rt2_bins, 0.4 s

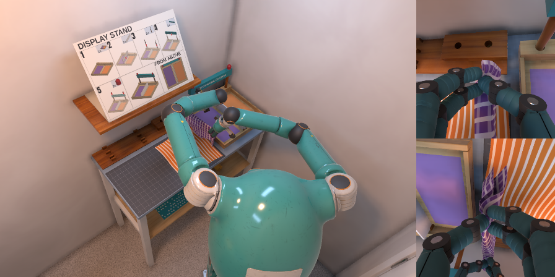R 495 158 143, 39 20 -90, -71 69 -16, 0, tips 0 -3 145, 12 10 144, -12 9 147. L 630 281 138, 33 55 -77, 64 -73 -24, 0, tips 0 0 144, 12 -12 144, -12 -10 146. Base. Camera -473 300 1270, 63 -7 -77, -1 -100 8

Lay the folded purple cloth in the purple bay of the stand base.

0 162 102 95 118 136 116 255 128 128 128 128 128 128 128 128 128 164 102 95 103 116 125 255 128 128 128 128 128 128 128 128 128 128 128 128
